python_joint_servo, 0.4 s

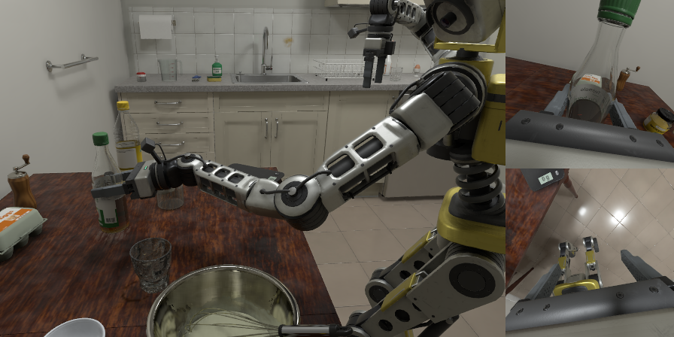R joints 132 51 -93 127 -51 97 -102, 276 -165 1117, 0 0 -100, 0 -100 0, 110. L joints 41 36 -32 63 -28 -45 -102, 678 495 921, 78 59 -18, 60 -80 0, 64. Torso joints 386. Camera -11 911 1261, 51 -77 -38, -83 -56 1
right.servo_j([2.305, 0.885, -1.619, 2.214, -0.884, 1.701, -1.777])
right.gripper.move(0.110)
left.servo_j([0.722, 0.629, -0.550, 1.102, -0.490, -0.781, -1.785])
left.gripper.move(0.064)
torso.move(0.386)

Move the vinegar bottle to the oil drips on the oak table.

right.servo_j([2.353, 0.756, -1.720, 2.138, -0.885, 1.609, -1.308])
left.servo_j([0.593, 0.698, -0.549, 1.360, -0.437, -0.838, -1.807])
left.gripper.move(0.054)
